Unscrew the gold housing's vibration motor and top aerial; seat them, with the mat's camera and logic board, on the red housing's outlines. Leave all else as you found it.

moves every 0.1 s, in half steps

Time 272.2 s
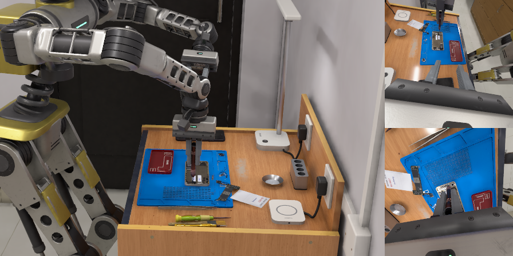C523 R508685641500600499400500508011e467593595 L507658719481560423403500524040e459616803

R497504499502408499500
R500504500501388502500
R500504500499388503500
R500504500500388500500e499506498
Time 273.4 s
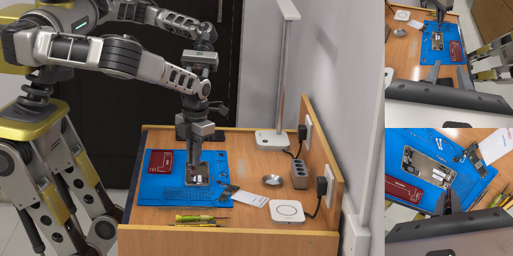C523 R508685640500600500572500431011e466597592 L507658719481560422403500524040e459617803

R498504501499386498500
R500504500500386500500
R500504500501386502500
R500504500501388502500e500504500
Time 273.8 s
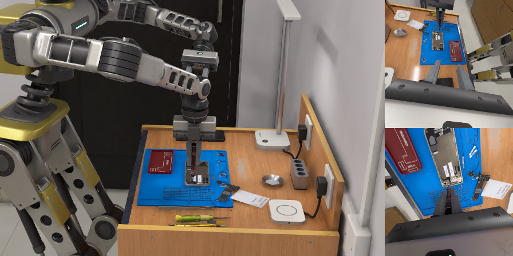C523 R508685640500600500600500506011e465599591 L507658719481560423403500524040e459617803

R498504501500388500500
R500504500500386500500
R498504501500386500500
R498504501500386500500
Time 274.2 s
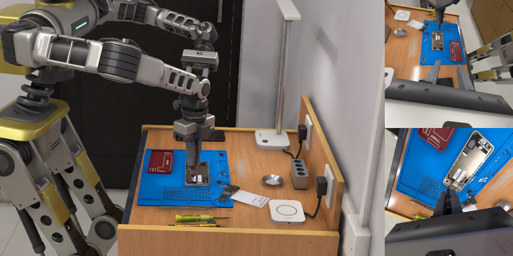C523 R508685641501600500563500578011e465599591 L507658719481560423403500524040e459616803

R500504500501386502500
R500504500501386502500e501502502
R498504501500394500500
R498504501500432500500
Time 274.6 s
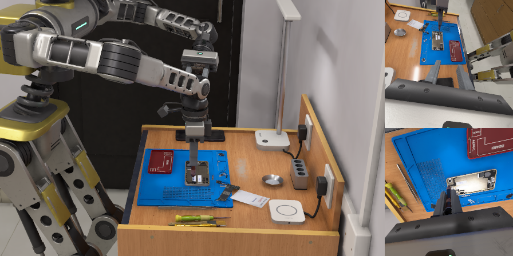C523 R508685641501600500491500600011e465600591 L507658719481560423403500524040e459617803

hold
R500504500
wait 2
R500500500
R500496500
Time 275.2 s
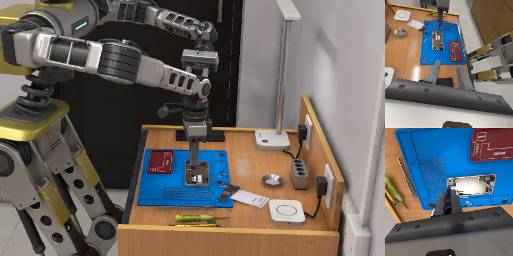C523 R508684641500600500486500599011e465600591 L507658719481560423403500524040e459617803

R500494500
R500490500
hold
hold
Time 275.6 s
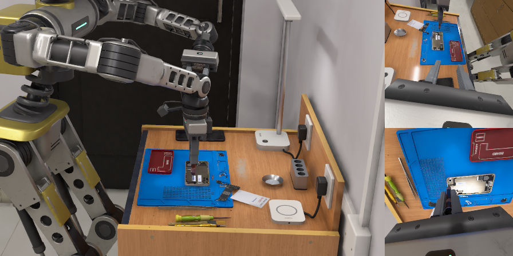C523 R508683641500600500486500599011e465599591 L507658719481560423403500524040e459617803

hold
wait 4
R500500500500546500500
R500500500500592500500
R500500500500610500500e501492502
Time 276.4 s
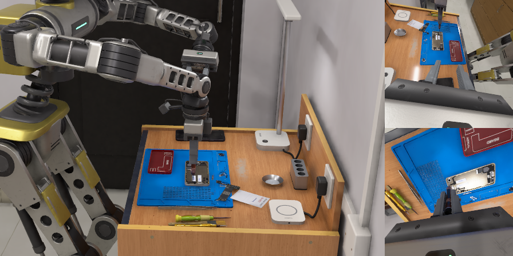C523 R508683641500600500519500598011e465599591 L507658719481560423403500524040e459617803

R500500500500610500500
R500500500500612500500
R500500500500612500500
R500500500500612500500
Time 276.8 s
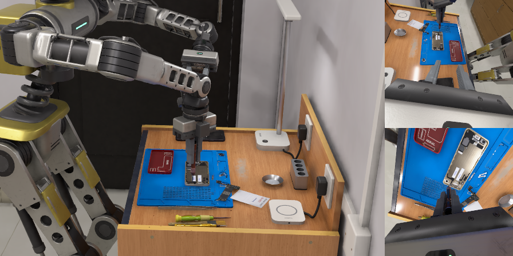C523 R508683641500600500585500553011e465598591 L507658719481560423403500524040e459617803

R500500500500612500500e501492502
R500500500499612498500
R500498500499612498500
R500500500500612500500
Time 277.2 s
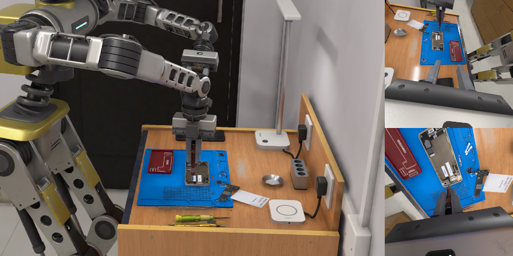C523 R508683641500600500596500473011e465597591 L507658719481560423403500524040e459617803

R499500498502612499500
R498500501500612500500e501490504
R500500500500612500500
R501500502500612500500
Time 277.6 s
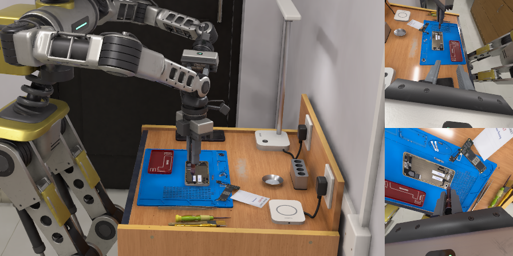C523 R508683641500600500546500411011e465596592 L507658719481560423403500524040e459617803

R500500500500612500500
R500498500500612500500e502486506
R500500500500612500500
R500500500500612500500
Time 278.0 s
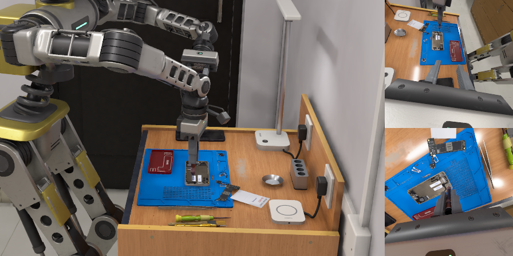C523 R508683641500600500465500406011e466594593 L507658719481560423403500524040e459617803

R500500500500612500500
R500500500500612500500
R500500500500612500500
R500500500500612500500e502488508
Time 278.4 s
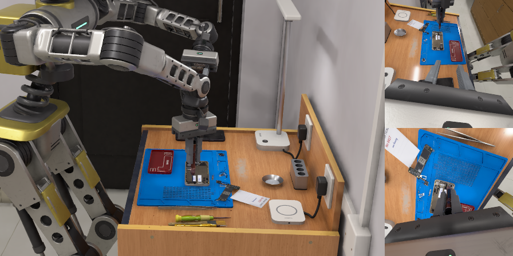C523 R508683641500600500412500453011e466593594 L507658719481560423403500524040e459617803

R500500500500606500500
R500500500500566500500
R500498500500524500500
hold
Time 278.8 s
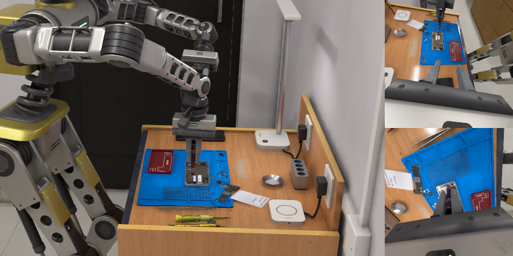C523 R508683641500600500401500511011e466591595 L507658719481560423403500524040e459617803

hold
hold
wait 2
R501506502
R501510502
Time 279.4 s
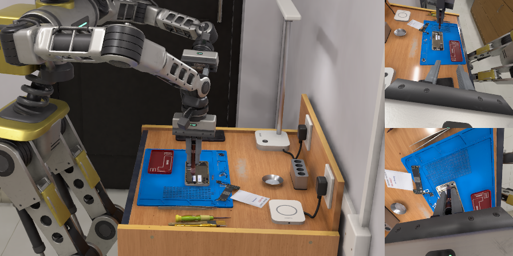C523 R508683641500600500401500512011e467591595 L507658719481560423403500524040e459617803

R500508500500502500500
R500504500
R500504500
hold
hold
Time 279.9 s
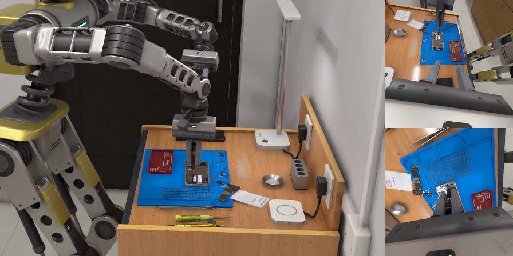C523 R508684641500600500401500512011e467592595 L507658719481560423403500524040e459617803

R500500500
R500498500
hold
R500500500
R500502500
R500504500
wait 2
R500500500
R500498500
hold
R500500500
R500502500
R502504499
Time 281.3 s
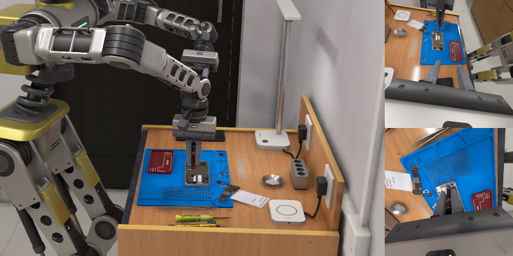C523 R508684641500600500401500512011e467592595 L507658719481560423403500524040e459617803

hold
hold
hold
R499502498500454500500
R499502498500408500500
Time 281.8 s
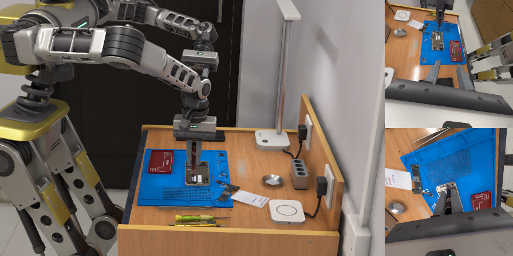C523 R508684641500600500400500500011e467592595 L507658719481560423403500524040e459617803

R500502500500388500500
R500502500500388500500
R500502500500388500500e499504498
R500502500500388500500
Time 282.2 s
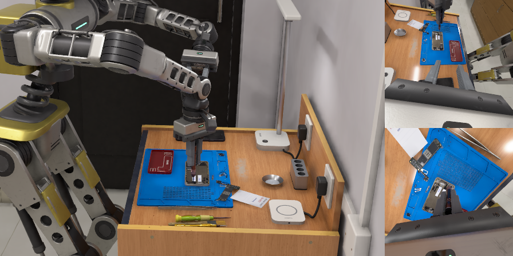C523 R508684641500600500432500427011e466594594 L507658719481560423403500524040e459617803

R500502500500388500500
R499502498500388500500
R499502498500388500500
R499502498500388500500
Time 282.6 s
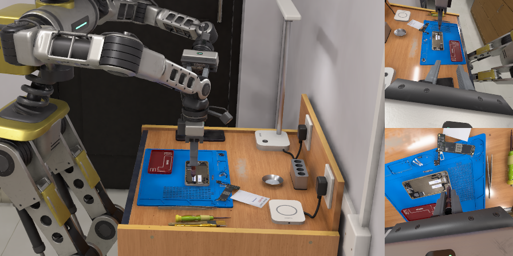C523 R508684641500600500508500400011e466596593 L507658719481560423403500524040e459617803

R500502500500388500500e500502500
R500502500500388500500
R500502500500388500500
R500502500500388500500
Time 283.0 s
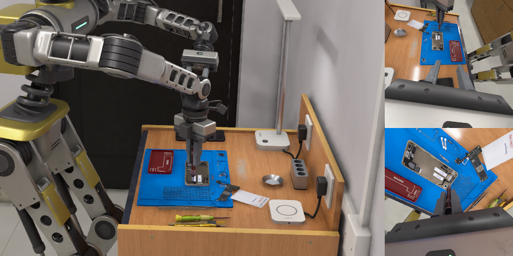C523 R508684641500600500579500439011e466597592 L507658719481560423403500524040e459617803

R500502500500386500500
R500502500500386500500
R500502500500388500500e500502500
R500502500500388500500
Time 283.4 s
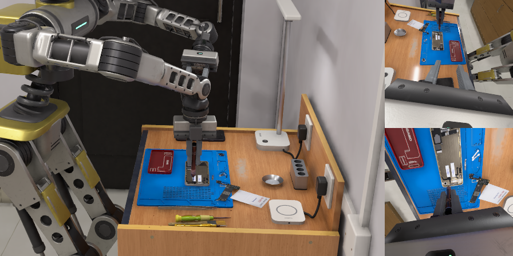C523 R508684641500600500599500517011e465598591 L507658719481560423403500524040e459616803

R500502500500388500500
R500502500500388500500
R500502500500388500500
R500502500500388500500
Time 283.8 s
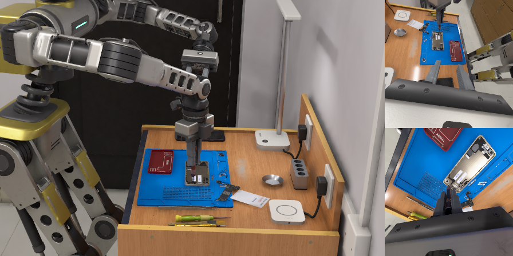C523 R508684641500600500554500584011e465599591 L507658719481560423403500524040e459616803

R500502500500388500500e501500502
R500502500500396500500
R500502500500434500500
R500502500500474500500
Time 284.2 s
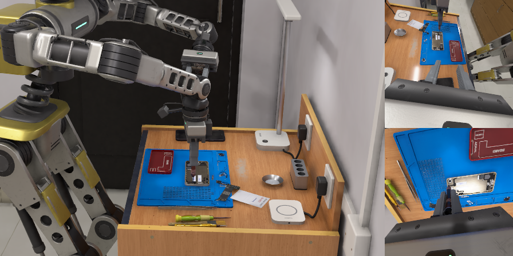C523 R508684641500600500488500599011e465600591 L507658719481560423403500524040e459617803

hold
hold
R500500500
R500496500
R500492500
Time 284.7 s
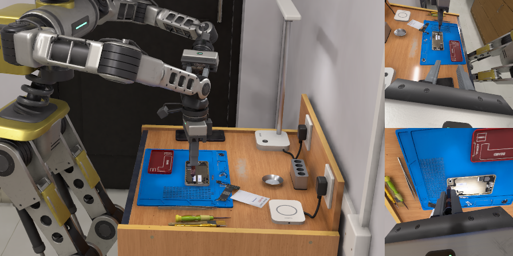C523 R508684641500600500486500599011e465600591 L507658719481560423403500524040e459617803

R500490500
hold
hold
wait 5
R503496503500510500500
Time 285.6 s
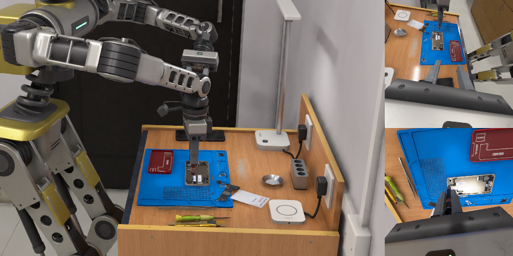C523 R508683641500600500486500599011e465599591 L507658719481560423403500524040e459616803

R504492505500522500500
R505492509500542500500
R508498512500560500500
R512500517500578500500
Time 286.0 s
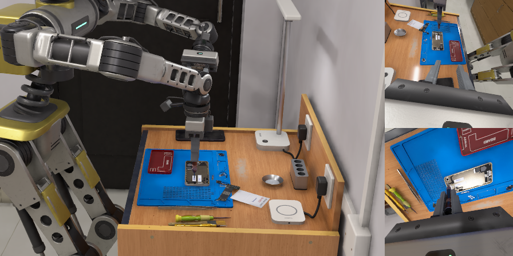C523 R509682642500600500515500599011e466599592 L507658719481560423403500524040e459616803

R513500521500592500500e511496522
R515500520500600500500e512490525
R515500520500602500500e512494525
R513500521500602500500e509498520
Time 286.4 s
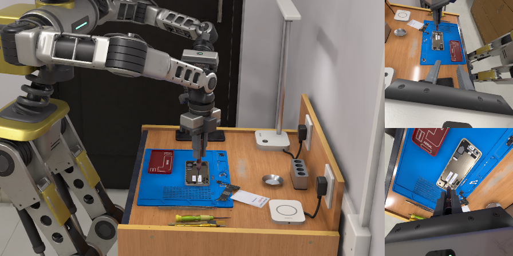C523 R512682646500600500570500572011e469598598 L507658719481560423403500524040e459617803

R511500522501602497500
R514500523499602498500
R515500520500602500500
R514500523500602500500
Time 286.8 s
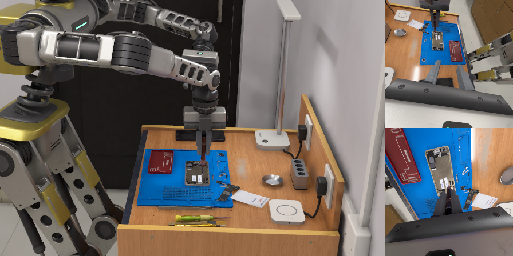C523 R515682651500600500600500504011e471598603 L507658719481560423403500524040e459617803

R515500520500604500500
R515500520500604500500
R513502521502602499500
R513500521500602500500e507492527
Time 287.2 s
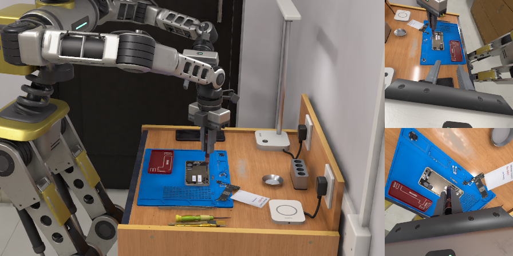C523 R518682656500600500569500427011e472598608 L507658719481560423403500524040e459617803

R513500521500602500500
R514500523499602498500
R513502521500602500500
R515500520500604500500
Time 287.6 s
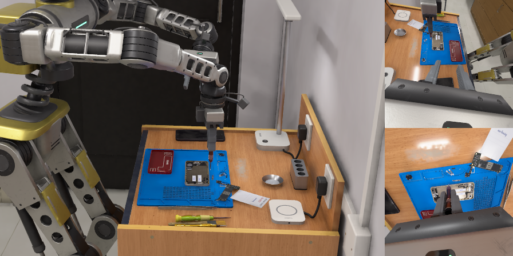C523 R521682661500600500500500400011e474598614 L507658719481560423403500524040e459616803

R513500521500604500500
R513500521500602500500
R515498520500602500500
R513500521500602500500
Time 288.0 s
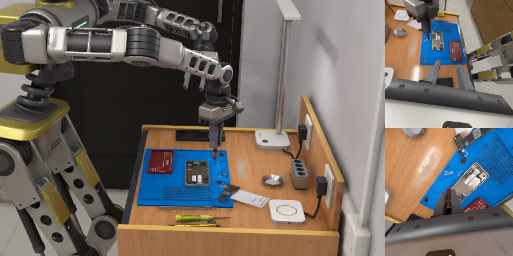C523 R524682665500600500431500428011e475598621 L507658719481560423403500524040e459616803

R513500521500602500500
R512500519500594500500
R512500517500584500500
R510502511500566500500
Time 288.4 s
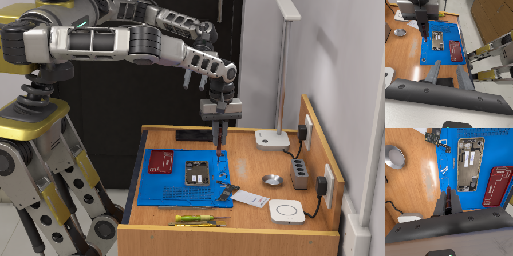C523 R527682669500600500401500489011e476599627 L507658719481560423403500524040e459616803

R507504508500550500500
R502510506500528500500
R499516503
R494512502
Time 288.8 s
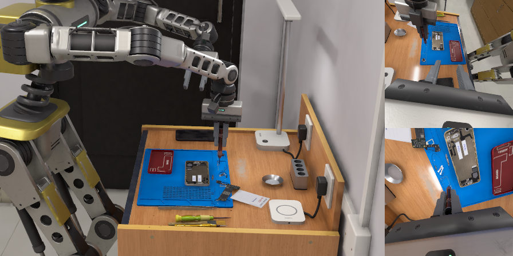C523 R528684670500600500401500512011e476601629 L507658719481560423403500524040e459616803

R490504501
R487498500
R487496498
R489490499
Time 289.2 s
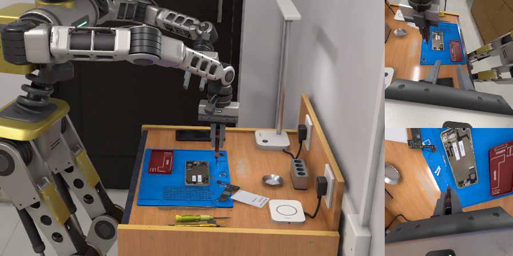C523 R525685671500600500401500512011e476599628 L507658719481560423403500524040e459616803

R494482500
R496486501
hold
hold
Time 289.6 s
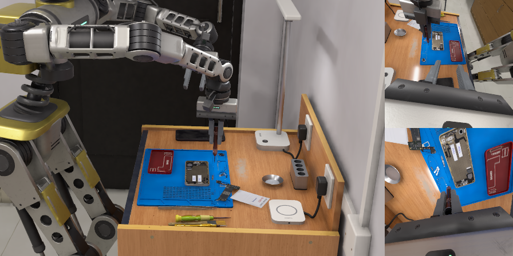C523 R524682671500600500401500512011e475597627 L507658719481560423403500524040e459616803

hold
R498500488500502500500
R495500477e497498472
R490498461500504500500
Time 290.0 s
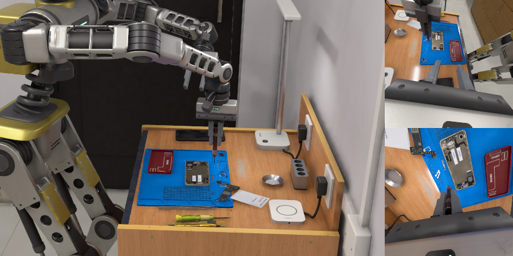C523 R524682668500600500401500513011e475597624 L507658719481560422403500524040e459616803

R484498450500506500500
R483498434500508500500
R479498423500510500500
R479498423500510500500
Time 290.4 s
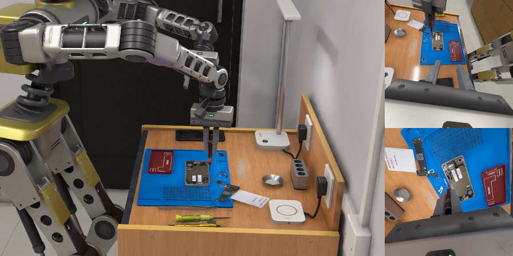C523 R519682653500600500402500520011e473593611 L507658719481560422403500524040e459616803

R481498428501508502500
R485498442501506502500
R488502456500506500500
R491508473
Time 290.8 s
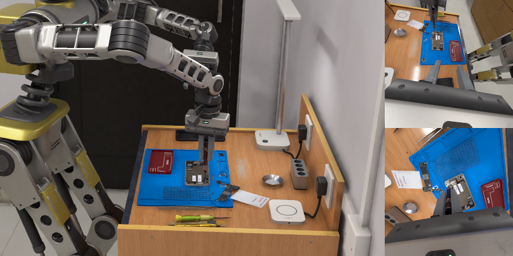C523 R516682641500600500403500524011e469590601 L507658719481560423403500524040e459616803

R498514488
R499512496
hold
hold
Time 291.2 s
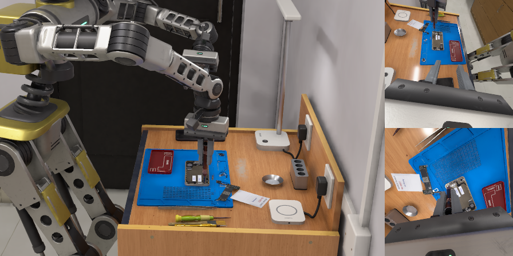C523 R516684640500600500403500524011e469591600 L507658719481560423403500524040e459616803

hold
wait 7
R500502500500502500500
R501504502500504500500
R501506502
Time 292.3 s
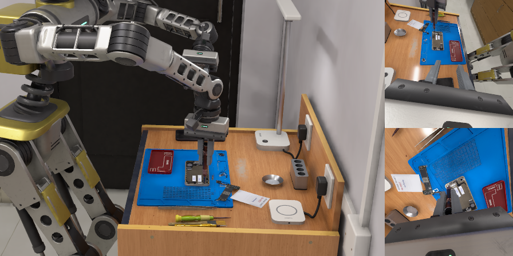C523 R516684640500600500403500526011e469591600 L507658719481560423403500524040e459616803

R500504500
R500504500
R500504500
hold
hold
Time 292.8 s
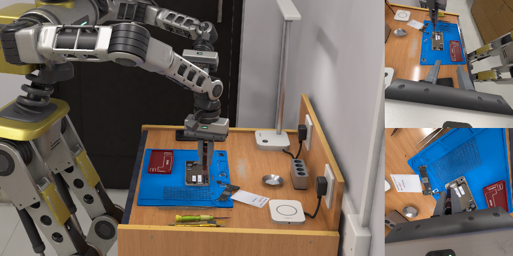C523 R516685641500600500403500526011e469592601 L507658719481560423403500524040e459616803

R500504500500454500500
R500504500500408500500
R500504500500390500500
R500504500500388500500
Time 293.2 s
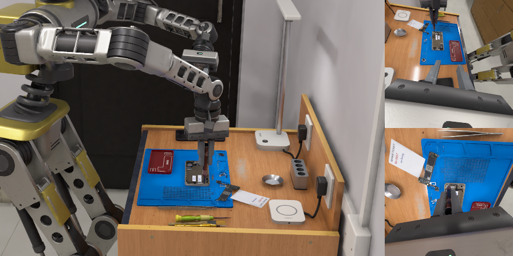C523 R516685641500600500407500464011e469594599 L507658719481560423403500524040e459616803

R500504500500386500500
R500504500500386500500
R500504500500386500500e499506498
R500504500500386500500
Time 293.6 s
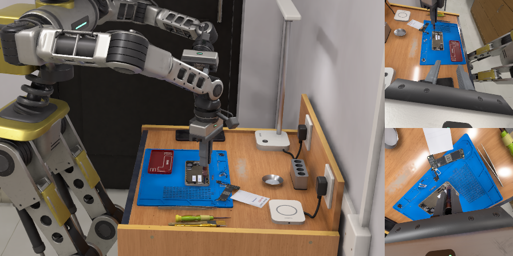C523 R516685641500600500464500407011e469596598 L507658719481560423403500524040e459617803

R500504500500386500500
R500504500500388500500
R499504498502388499500
R501504497503386501500
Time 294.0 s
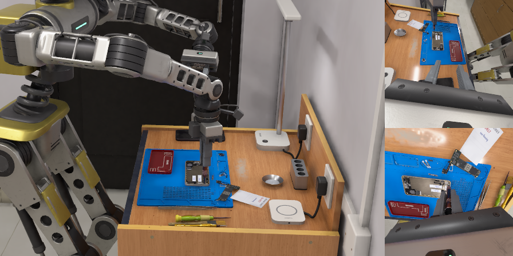C523 R516685640500600500544500410011e468598597 L507658719481560423403500524040e459617803

R500504500500386500500
R500504500500386500500
R500504500500386500500e500504500
R500504500500386500500
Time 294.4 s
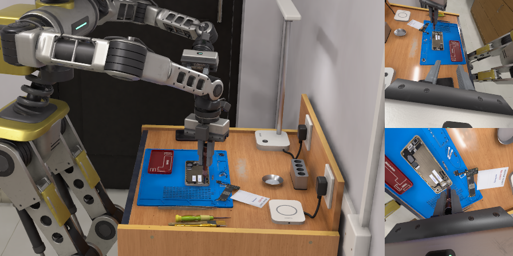C523 R516685640500600500592500462011e468600596 L507658719481560423403500524040e459617803

R500504500500386500500
R500504500500388500500
R498504501500388500500
R498504501500386500500
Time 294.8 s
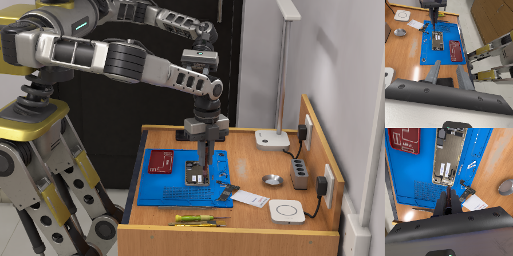C523 R516685641501600500586500551011e468601596 L507658719481560423403500524040e459617803

R500504500501386502500
R500504500501386502500e500506500
R498504501500386500500
R500504500500394500500
